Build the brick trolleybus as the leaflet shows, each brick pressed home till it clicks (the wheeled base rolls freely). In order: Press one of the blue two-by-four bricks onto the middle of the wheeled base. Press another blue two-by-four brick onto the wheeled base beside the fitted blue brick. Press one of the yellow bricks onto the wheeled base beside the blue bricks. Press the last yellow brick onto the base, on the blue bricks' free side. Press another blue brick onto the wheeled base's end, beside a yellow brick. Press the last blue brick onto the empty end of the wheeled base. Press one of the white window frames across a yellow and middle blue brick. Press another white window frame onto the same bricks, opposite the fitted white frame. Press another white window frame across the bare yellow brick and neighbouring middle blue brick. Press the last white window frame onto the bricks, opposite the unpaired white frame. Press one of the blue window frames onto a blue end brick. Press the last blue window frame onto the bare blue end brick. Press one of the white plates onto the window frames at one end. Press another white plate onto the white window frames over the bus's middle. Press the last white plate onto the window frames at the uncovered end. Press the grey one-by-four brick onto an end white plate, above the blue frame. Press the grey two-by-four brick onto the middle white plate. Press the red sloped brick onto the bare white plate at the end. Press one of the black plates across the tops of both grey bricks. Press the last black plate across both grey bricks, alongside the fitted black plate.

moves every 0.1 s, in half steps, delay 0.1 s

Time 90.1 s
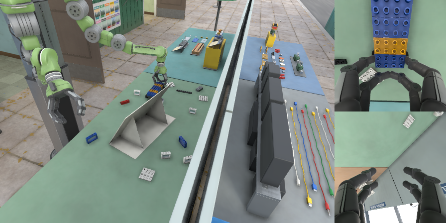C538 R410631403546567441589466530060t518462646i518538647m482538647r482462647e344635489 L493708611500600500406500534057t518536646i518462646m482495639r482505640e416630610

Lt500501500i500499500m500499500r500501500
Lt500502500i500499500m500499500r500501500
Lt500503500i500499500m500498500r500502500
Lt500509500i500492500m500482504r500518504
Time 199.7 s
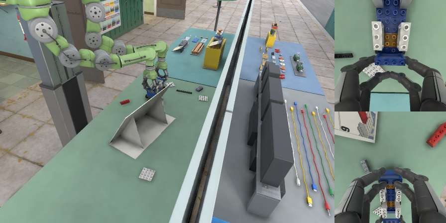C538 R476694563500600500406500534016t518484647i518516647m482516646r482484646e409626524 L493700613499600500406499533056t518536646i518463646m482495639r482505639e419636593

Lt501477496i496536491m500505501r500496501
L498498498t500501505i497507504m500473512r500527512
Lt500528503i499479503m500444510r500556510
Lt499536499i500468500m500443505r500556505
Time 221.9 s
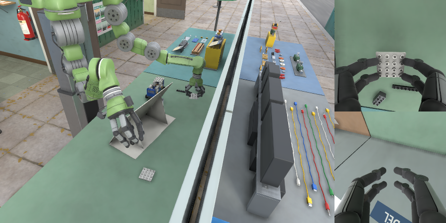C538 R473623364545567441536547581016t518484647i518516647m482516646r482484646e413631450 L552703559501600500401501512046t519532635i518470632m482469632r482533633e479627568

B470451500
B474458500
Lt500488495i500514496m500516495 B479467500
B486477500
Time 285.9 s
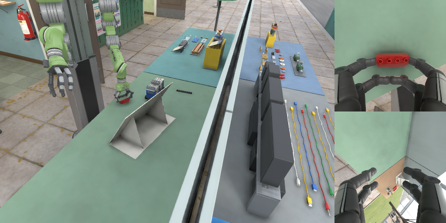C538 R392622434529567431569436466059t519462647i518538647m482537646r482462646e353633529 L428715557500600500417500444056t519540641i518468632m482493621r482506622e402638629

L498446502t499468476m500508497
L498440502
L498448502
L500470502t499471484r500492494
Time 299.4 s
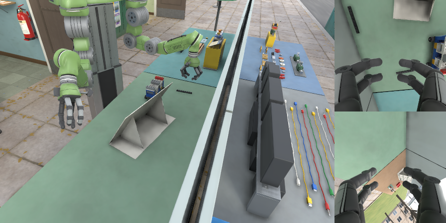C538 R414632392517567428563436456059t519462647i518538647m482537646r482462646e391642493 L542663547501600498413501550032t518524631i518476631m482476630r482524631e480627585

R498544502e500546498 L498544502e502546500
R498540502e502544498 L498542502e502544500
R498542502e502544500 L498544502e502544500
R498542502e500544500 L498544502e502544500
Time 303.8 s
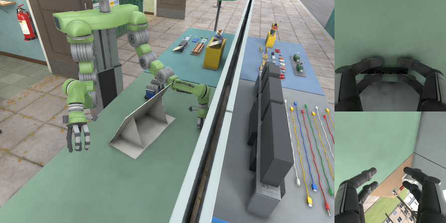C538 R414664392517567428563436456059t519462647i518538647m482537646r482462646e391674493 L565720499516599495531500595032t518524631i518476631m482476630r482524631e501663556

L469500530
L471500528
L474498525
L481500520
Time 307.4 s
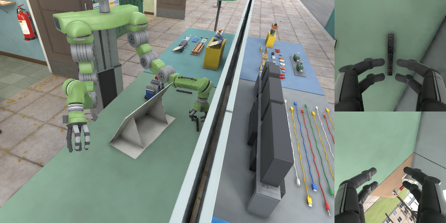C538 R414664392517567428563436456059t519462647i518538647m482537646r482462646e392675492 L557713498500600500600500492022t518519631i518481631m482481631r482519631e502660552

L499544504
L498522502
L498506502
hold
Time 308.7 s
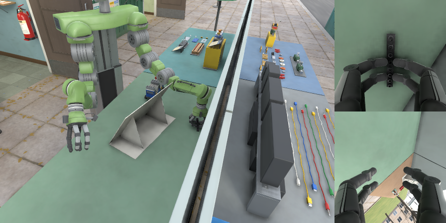C538 R414664392517567428563436456059t519462647i518538647m482537646r482462646e392675492 L557720498500600500600500493010t518513632i518487632m482487632r482513632e502663553

Lt500492494i500514491m500514490r500486490
Lt500492495i500513492m500516490r500484490
hold
hold
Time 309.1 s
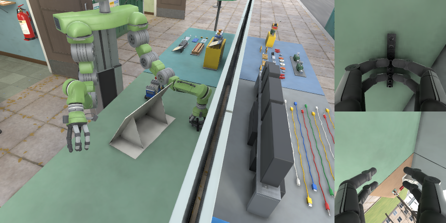C538 R414664392517567428563436456059t519462647i518538647m482537646r482462646e392675492 L557720498500600500600500492004t518511629i518490629m482487631r482513631e502663553

hold
L498492502
L498480502
L500460502
L500444502
L498440502
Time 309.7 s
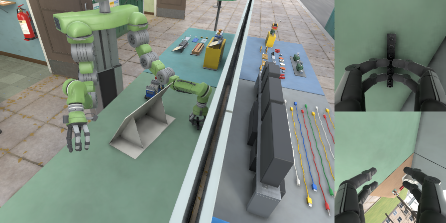C538 R414664392517567428563436456059t519462647i518538647m482537646r482462646e392675492 L557716498500600500600500493004t518511629i518490629m482487631r482513631e502661553

L498448502
L499468504
hold
hold
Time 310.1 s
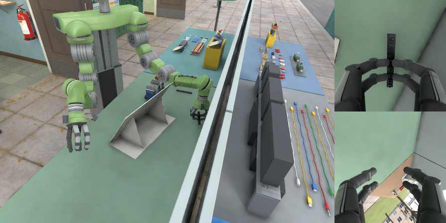C538 R414664392517567428563436456059t519462647i518538647m482537646r482462646e392675492 L557705498500600500600500493004t518511629i518490629m482487631r482513631e503657552

hold
L498484502
L498470502
L498474502
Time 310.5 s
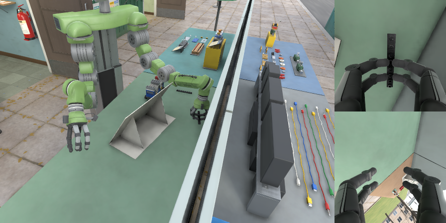C538 R414664392517567428563436456059t519462647i518538647m482537646r482462646e392675492 L557704498500600500600500492004t518511629i518490629m482487631r482513631e503657552

hold
hold
hold
R500496502e499490504 L498496502e504502497
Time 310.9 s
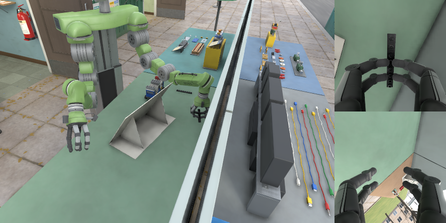C538 R414664392517567428563436456059t519462647i518538647m482537646r482462646e392675492 L557701498500600500600500492004t518511629i518490629m482487631r482513631e503655552

R500486502e499482504 L498486502e504494497
R499474504e500474500 L498474502e504478497
R499460504e501468496 L498462502e504466497
R498456502e502464491 L498458502e504462497
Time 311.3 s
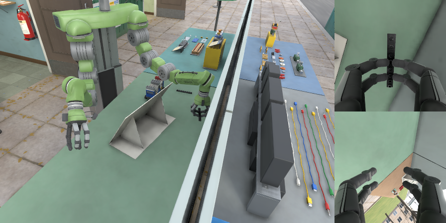C538 R414660392517567428563436455059t519462647i518538647m482537646r482462646e391671493 L557698498500600500600500493004t518511629i518490629m482487631r482513631e503653552

R500462502e501466496 L498464502e502466498
R500468502e502470498 L499470504e502468498
R498468502e502470498 L499468504e504468497
R498468502e502472498 L499470504e502468498
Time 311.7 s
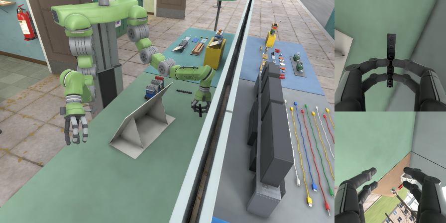C538 R414652392517567428563436456059t519462647i518538647m482537646r482462646e392664492 L557690498500600500600500492004t518511629i518490629m482487631r482513631e503646552

R499468504e502470498 L498468502e502468498
R499468504e502470500 L498468502e502468498
R498470502e502470500 L498468502e502468498
R500470502e502470500 L498470502e502468498
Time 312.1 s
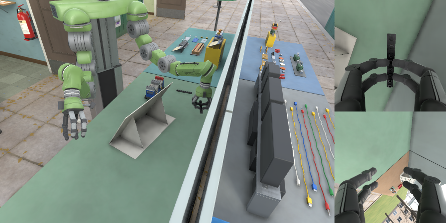C538 R414646392517567428563436456059t519462647i518538647m482537646r482462646e392658492 L557683498500600500600500492004t518511629i518490629m482487631r482513631e503640552

R500468502e502468498 L498468502e504468497
R498468502e502470498 L499468504e502468498
R498470502e502470498 L499470504e502468500
R499468504e502470500 L499468504e502468498
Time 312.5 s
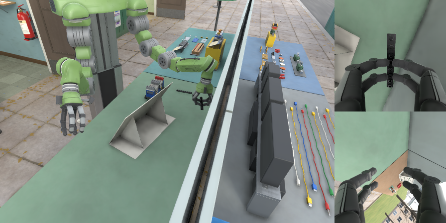C538 R414638392517567428563436456059t519462647i518538647m482537646r482462646e392650492 L557676498500600500600500492004t518511629i518490629m482487631r482513631e503631552

R501470504e500470500 L498468502e502470498
R500468502e502470498 L498468502e502468498
R498468502e502470498 L498470502e502468498
R498468502e500470500 L498470502e502470498
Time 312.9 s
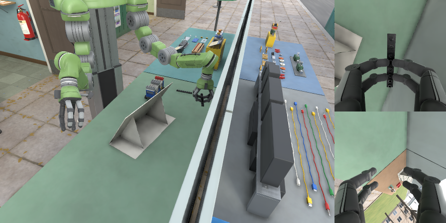C538 R414632392517567428563436456059t519462647i518538647m482537646r482462646e392643492 L557670498500600500600500493004t518511629i518490629m482487631r482513631e503625552

R498470502e502470498 L499468504e502470498
R501470504e502472498 L499470504e502468498
R499470504e502470500 L499470504e502468498
R498470502e500470500 L498470502e502470498
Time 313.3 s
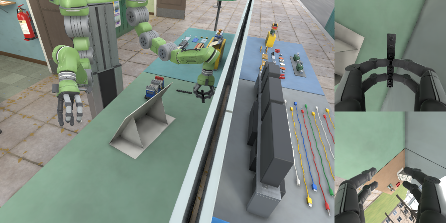C538 R414627392517567428563436456059t519462647i518538647m482537646r482462646e392638492 L557664498500600500600500493004t518511629i518490629m482487631r482513631e503620552

R498476502e500474502 L498478502e502474498
Re500484502 L498490502e502482500
Le502494498
Re502500498 Le502498498
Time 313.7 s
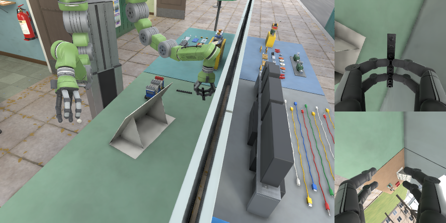C538 R414623392517567428563436455059t519462647i518538647m482537646r482462646e391633493 L557661498500600500600500493004t518511629i518490629m482487631r482513631e503615552

hold
hold
hold
B492500504
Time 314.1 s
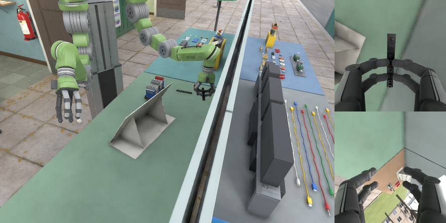C538 R414623392517567428563436455059t519462647i518538647m482537646r482462646e391633493 L557661498500600500600500493004t518511629i518490629m482487631r482513631e503615552

B479500511
B464500519
B452500525
B444499529
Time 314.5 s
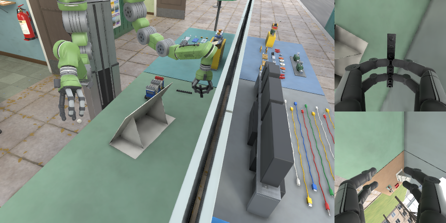C538 R415624399520567429565436458059t519462647i518538647m482537646r482462646e388633499 L554662510500600500600500496004t518511629i518490629m482487631r482513631e498616561

B441499531
B441499531
R507506493 B447500528
B456500523
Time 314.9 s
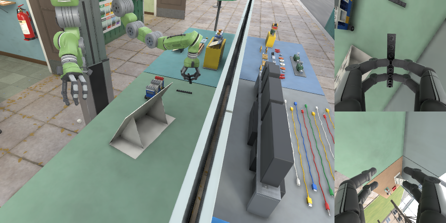C538 R411622421526567430568436464059t519462647i518538647m482537646r482462646e377633515 L539660545500600500600500506004t518511629i518490629m482487631r482513631e481615586

B469500517
B483499510
hold
hold
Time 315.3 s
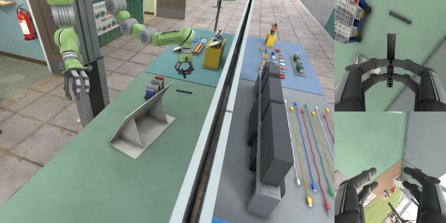C538 R410622429529567431569436467059t519462647i518538647m482537646r482462646e371633523 L532660558500600499599500510004t518511629i518490629m482487631r482513631e471615601

hold
hold
hold
hold
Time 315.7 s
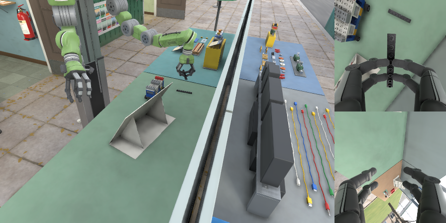C538 R412624427529567432570436467059t519462647i518538647m482537646r482462646e371633523 L534661556500600500599500510004t518511629i518490629m482487631r482513631e471615600

hold
hold
hold
hold
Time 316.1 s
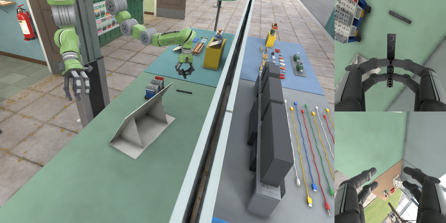C538 R411623428529567432569436467059t519462647i518538647m482537646r482462646e371633523 L533660557500600500599500510004t518511629i518490629m482487631r482513631e471615601

L473508509500506500500
L444516519500512498500
L418526528500516498500
L404530530500520498500
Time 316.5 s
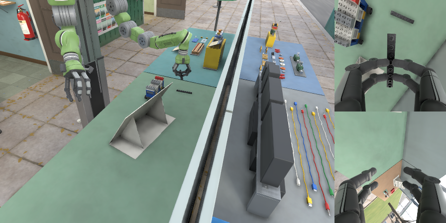C538 R411623428529567432569436467059t519462647i518538647m482537646r482462646e371633523 L523664560501600499600499503004t518511629i518490629m482487631r482513631e462624604

L398534531500522498500
L400536529500522498500
L402536529502522500500
L402536529502522500500
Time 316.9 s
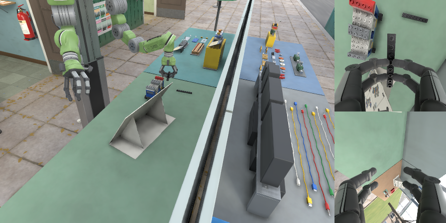C538 R411623428529567432569436467059t519462647i518538647m482537646r482462646e371633523 L502671566504600499599496486004t518511629i518490629m482487631r482513631e444636614

L400538531502522500500
L400538531500522500500
L409540527500520500500
L423542525502516500500
